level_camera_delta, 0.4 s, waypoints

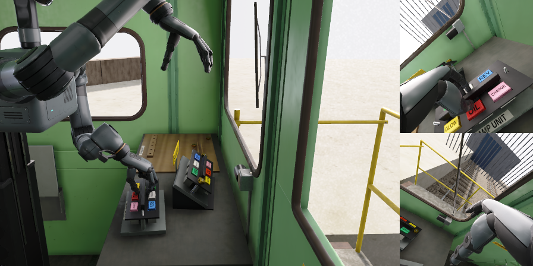R -37 121 947, 0 100 0, 100 0 -6, 96, tips 17 -13 122, 29 106 123, 6 107 125, -18 107 121. L -188 549 1040, 5 100 -1, -100 5 -7, 18, tips 17 -29 123, 25 -64 124, 6 -64 124, -13 -42 58. Base. Camera 639, 0 31 95, 100 -1 0

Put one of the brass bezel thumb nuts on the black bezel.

R500500500 L500494501500500500508t500503501i500496501m500495501r500501508 B500500500
